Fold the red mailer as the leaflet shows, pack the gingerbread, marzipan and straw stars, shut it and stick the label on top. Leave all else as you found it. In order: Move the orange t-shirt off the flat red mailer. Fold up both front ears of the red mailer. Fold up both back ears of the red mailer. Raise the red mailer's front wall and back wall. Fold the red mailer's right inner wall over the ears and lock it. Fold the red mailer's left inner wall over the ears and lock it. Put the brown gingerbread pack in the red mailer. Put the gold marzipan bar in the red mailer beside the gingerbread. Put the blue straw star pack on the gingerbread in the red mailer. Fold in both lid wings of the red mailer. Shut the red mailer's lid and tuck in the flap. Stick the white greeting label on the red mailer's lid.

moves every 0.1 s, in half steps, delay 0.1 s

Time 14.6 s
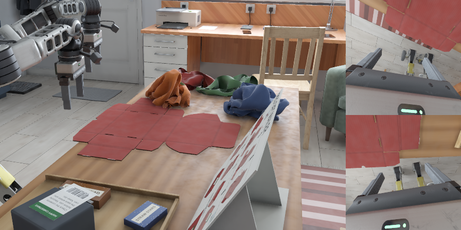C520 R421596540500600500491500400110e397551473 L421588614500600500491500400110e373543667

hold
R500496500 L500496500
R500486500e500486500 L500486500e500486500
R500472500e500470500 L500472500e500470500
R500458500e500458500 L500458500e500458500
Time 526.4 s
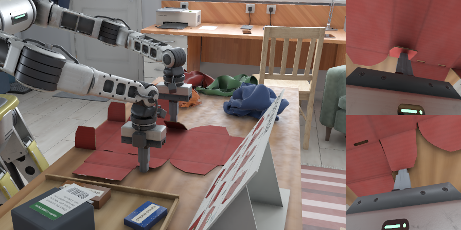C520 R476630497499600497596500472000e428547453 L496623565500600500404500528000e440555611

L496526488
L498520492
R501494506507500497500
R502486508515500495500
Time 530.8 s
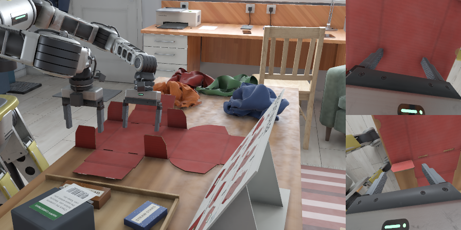C520 R429617533500600500596500472095e435543463 L468629564492596472404500527103e430564637

R508544503 L499516502
R519514496 L499522502
R523494494
R522486495
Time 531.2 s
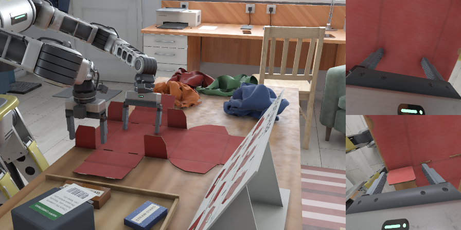C520 R431624533500600500596500472095e434548464 L468629564492595471404500527103e429565637

R522480495
R526474493
R532468492
R537464491
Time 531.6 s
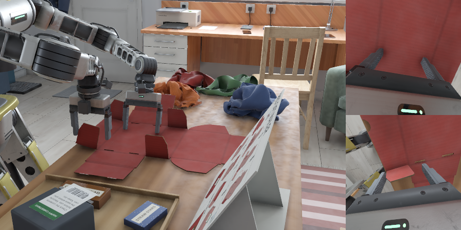C520 R434620532499600500596501473096e434546463 L468629564492595471404500527103e429565636

R545464489e499468490
R552468486
R559476483
R564486482
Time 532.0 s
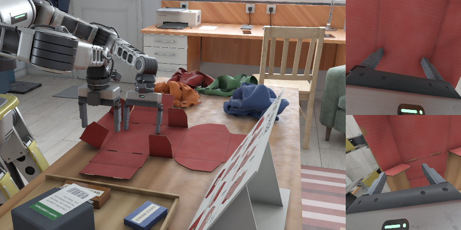C520 R443612530499600500596501473096e434540461 L469629564492595471404500526102e429565636

R567496482 L494522501
R557504482
R498506499
R437504523
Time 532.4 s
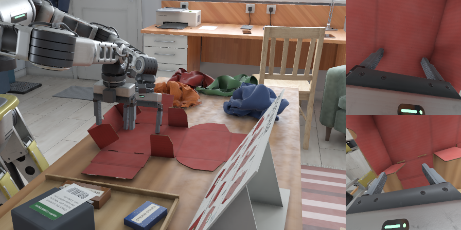C520 R453610527498600501596502472095e434539460 L469629564492595471404500526102e429565636

R409506551e515506532
R415512568501500496495e524512559
R437532578504500493500e525524571
R463554581509500489500
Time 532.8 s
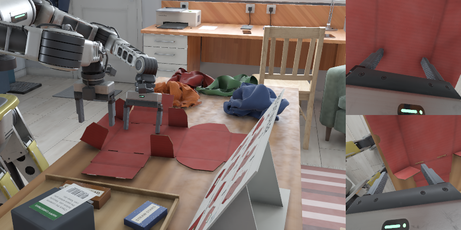C520 R435612539501600501596499472090e436540466 L469629564492596471404500527102e429565636

R495574573515500488500
R517578559518500490500
R527550528513500494500
R531514504
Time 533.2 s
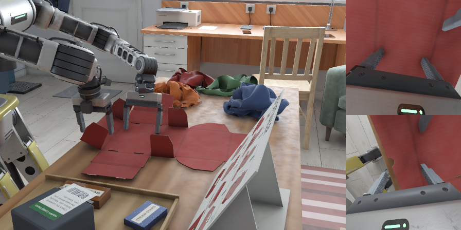C520 R434627553509599511596495472090e438551478 L469629564492596471404500527102e429565636

R532486492502500501500
R527474491502500504500
R526474493502500504500
R529480493501498506500
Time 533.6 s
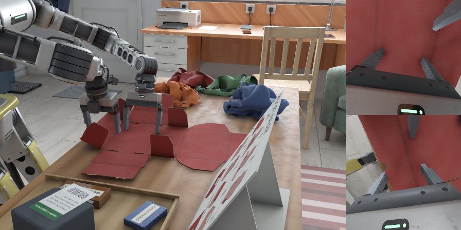C520 R440624552507599513596496472090e438550476 L469629564492596471404500527102e429565636

R535492490501500506500
R541506489501500503500
R544522488499500502500
R545532486499502502500
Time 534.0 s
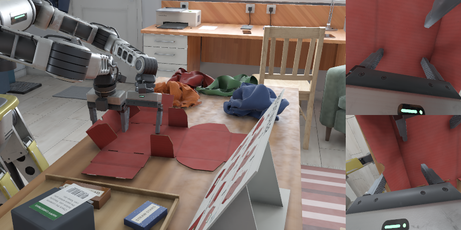C520 R445622551503599514596501474092e438549473 L469629564492596471404500527102e429565636

R549540484498504499500
R543546485
R528538490497502498500e500508507
R518526495
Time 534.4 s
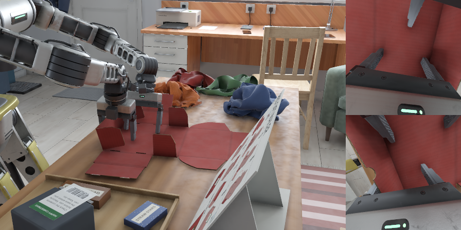C520 R452629548501599515596503473091e437552473 L469629564492596471404500527102e429565636

R512522496
R511524495
R509526497
hold
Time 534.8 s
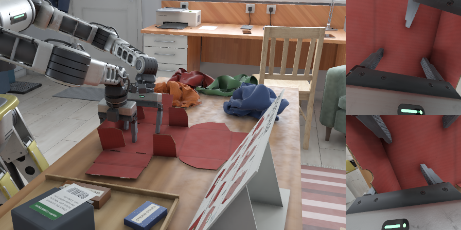C520 R453630548503599514596501473089e437552474 L469629564493596472404500527102e429565636

hold
R511524495502498504485 L496518502503500499497
R515522491502488504500 L507496507506498499500
R509522489502480508500 L526474512511496498496
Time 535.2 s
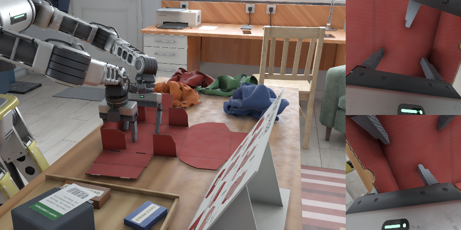C520 R454630548505599514596499473073e437551474 L469629565492596473404500527099e430565636

R508522491502484508500 L549464513512496496500
L564474511515496495500
R503522495 L573490509515496495500
L574498508514496497500
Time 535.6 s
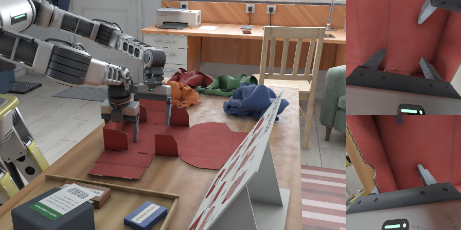C520 R455630547503599514598500482073e437551474 L479624567496598482403500524096e433561632

L574502511514496497500
L572502514514496497500
L563504525514494497500
L551504536513494494500
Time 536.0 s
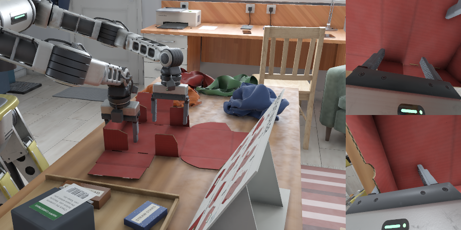C520 R455630547502599514598500482073e437551474 L494623570498600492402500521096e438558619

L534506544512496496500
L517504540509498497500
L500504526
L485502512
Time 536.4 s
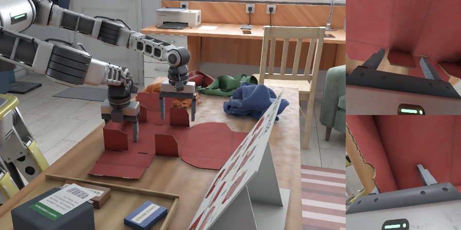C520 R455630547502599514598500482073e437551474 L499624578501600500402501518096e440556616

L480498506e497494529
L481490504501500503497
L481486504501500503500
R501522496501500506500 L476482504501500503496
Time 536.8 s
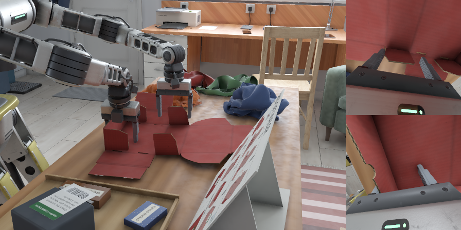C520 R455630547502599514598500482073e437551474 L496621580502600500402502518094e439555622

L472474506
L468470505499500504494
L461468505
L455474506499500504494
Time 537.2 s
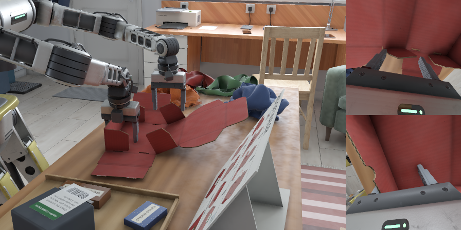C520 R455630547503599514598500482073e437551473 L491615581503600500402503518086e438553629

L451482509
L448492509501500506497
L446502510
L448510509501502506495
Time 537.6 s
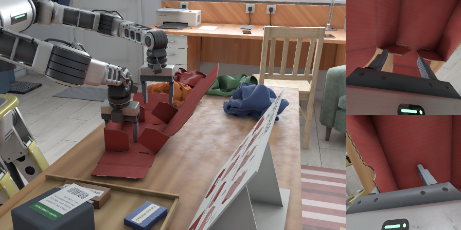C520 R455630547503599514598500482073e437551473 L481610582502600500402502518079e434551637

L457516508500502507500
L471520505501500510495
L483528503
L492534502503500507500
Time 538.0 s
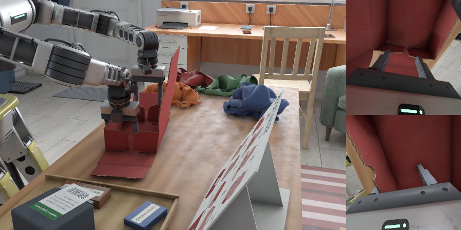C520 R455630547503599514598500482073e437551473 L473612584500600500402500518069e431552642

hold
L501532503
hold
hold
R507506497500494507517
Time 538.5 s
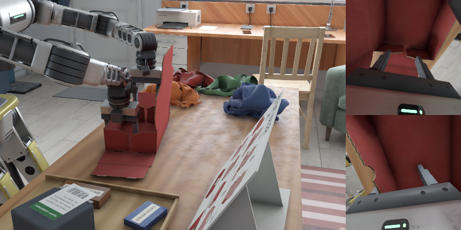C520 R455630547503599515598500482074e437551474 L472612584500600500402500518068e431553642

R509486497500490507500
R510448492501492506500
R503410488
R502402479499502502500e500442471
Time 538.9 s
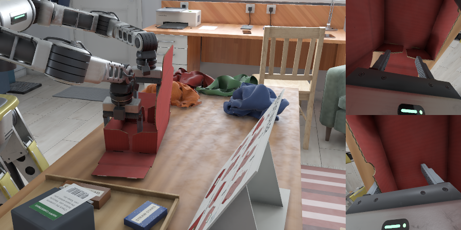C520 R456625546500599515599502486091e437549472 L473612583500600500402500518068e431553642

R503414471498508503500e494446465
R505440460498520503500e487462458
R504470450498532503484e482480457
R506492444497538505500e479490455
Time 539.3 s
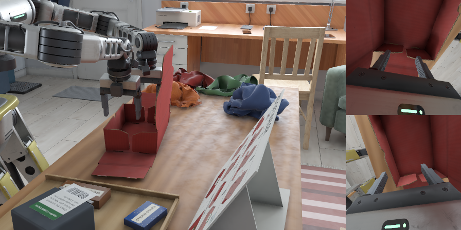C520 R456606540501599514598502480091e436538464 L473612583500600500402500518068e431553642

R508502441497538505472e478492457
R509508439498538503500
R508508441498538503479
R508512441495538504500
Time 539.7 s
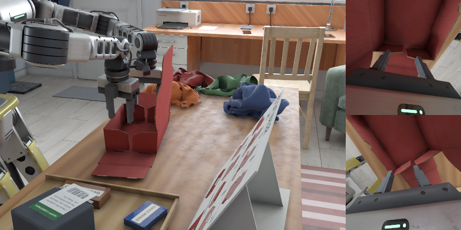C520 R457605527502599512588504453054e431536455 L473612583500600500402500518068e431553642

R510512442495538504480
R510514442498538503500
R510516442498538503487
R510518442496538502500
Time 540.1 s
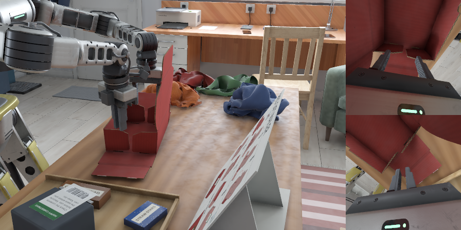C520 R458607514503600509571504430013e425537447 L473612583500600500402500518068e431553642

R510518442495538504500
R507518442497538505500
R507516442498538503500e475498476
R510516442496538502500
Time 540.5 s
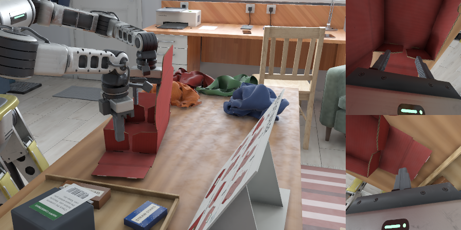C520 R459610502503600506548504413000e419538440 L473612583500600500402500518068e431553642

R510516442496538502500
R508522443498538503500
R509524446498538503500
R508534455495538504500
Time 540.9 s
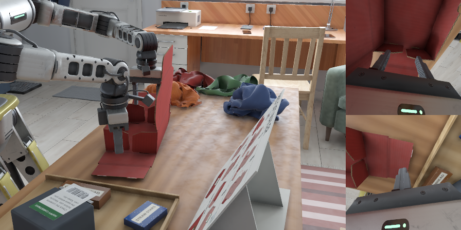C520 R460613489502600503521503402000e414538436 L473612583500600500402500518068e431553642

R507546464495538504500
R506560480498534503500
R504566493499528502500
R503552502499516502500e515518514
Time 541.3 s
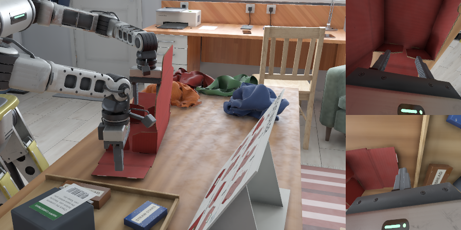C520 R461623481501600501494501400000e412542435 L473612583500600500402500518068e431553642

R502530504e511506509
R504512508
R505504511
R506492516508500498500
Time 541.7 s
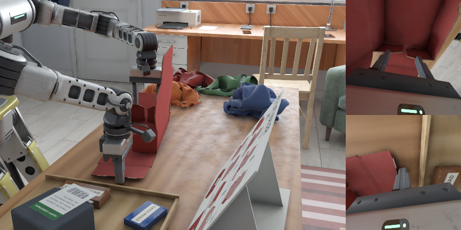C520 R461630482500600500487500401000e414544437 L473612583500600500402500518068e431553642

R507480519518500498500
R506470520528500497500
R507460526537500495500
R507452533538500494500 L501530503
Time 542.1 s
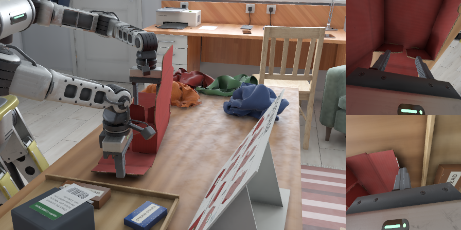C520 R462626484502599511486511402000e411544434 L473612583500600500402500518068e431553642

R510448540535500494500
R510446547528500497500
R510446554523500498500
R512450563513498499500
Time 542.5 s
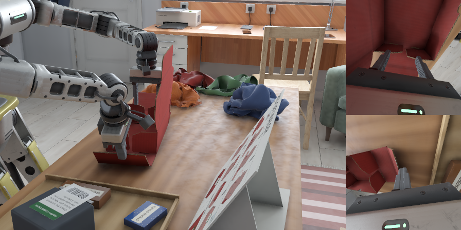C520 R463615491505594535487535407000e406542430 L473612583500600500402500518068e431553642

R513456568e531486518
R513470564e537488524
R511482555502500501525e530492520
R510494550 Le502506494
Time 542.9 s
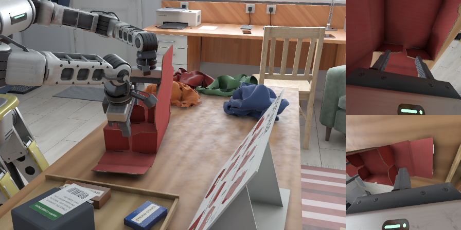C520 R465605505505592540488540409000e411540434 L473612583500600500402500518068e431553642

R510502550500500500538
R510510550
R508518546500500500514
R510522543
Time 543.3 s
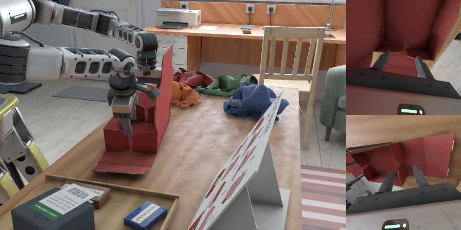C520 R466604515506591540488540409050e418540439 L473612583500600500402500518068e431552642

R510526540500502500505
R507526536493504496500
R507528533486506488500
R507528529479508481500
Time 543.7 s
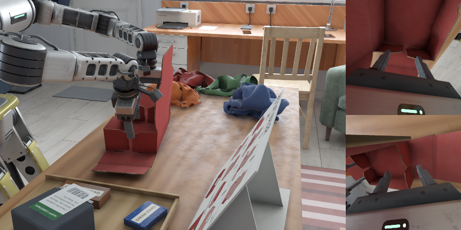C520 R467609524507592538487539409070e423542445 L473612583500600500402500518068e431552642

R506530520474508478493
R505530511472508477500
R505528503469506477491
R504528498469504477500
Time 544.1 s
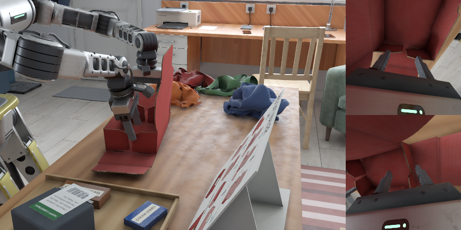C520 R468615528523595521487524404063e429542453 L473612583500600500402500518068e431552642

R502526494470504480487
R500526488474502481500
R502522487477502480486
R502522487484502480500e508508520
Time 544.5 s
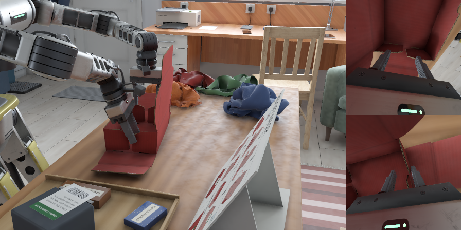C520 R468620527539592500487505401041e434544461 L473612583500600500402500518068e431552642

R503520492492500483488e503508509
R509516494
R513512494499500497500
R512508496
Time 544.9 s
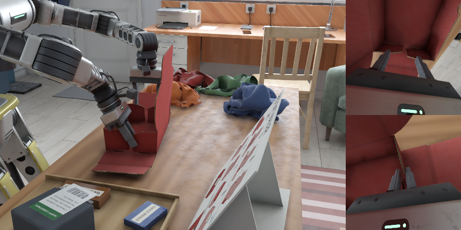C520 R468624525549587493487500401015e434546464 L473612583500600500402500518068e431552642

hold
hold
R504502501502500501486
hold
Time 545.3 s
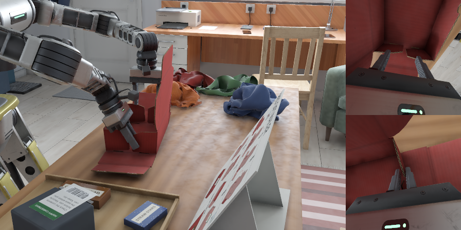C520 R469625525550586493486500401015e434547463 L473612583500600500402500518068e431552642

hold
R502502501
hold
hold
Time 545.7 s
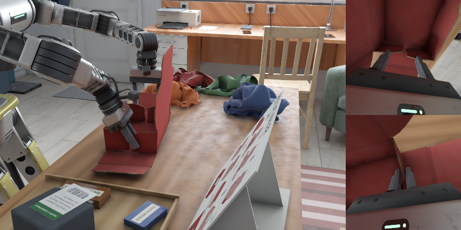C520 R469624525550586494486501401005e434547463 L473612583500600500402500518068e431552642

hold
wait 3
R503504499499500502510
R503506499499500502506
R503512499
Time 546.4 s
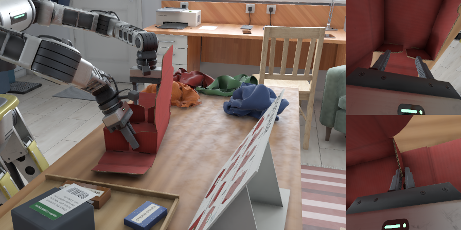C520 R469625524550587493487500401013e434547463 L473612583500600500402500518068e432552642

R503520502500500500500
R502526501
R502528501
R503526499
